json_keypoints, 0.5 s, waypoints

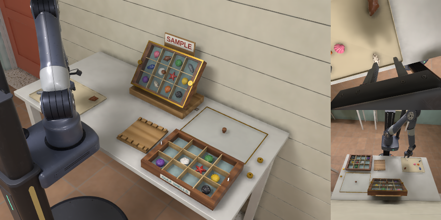R 289 293 887, 1 1 -100, -2 -100 -1, 45. Base. Camera -460 -880 1840, 64 47 -61, 61 -79 3
{"arm": {"points": [287.9, 291.9, 1007.4, 289.7, 325.0, 887.6, 288.7, 260.4, 887.2]}, "base": [0.0, 0.0, 0.000]}

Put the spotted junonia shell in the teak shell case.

{"arm": {"points": [280.6, 333.9, 989.6, 283.1, 367.7, 870.1, 279.9, 303.2, 869.2]}, "base": [0.2, 0.1, -0.001]}
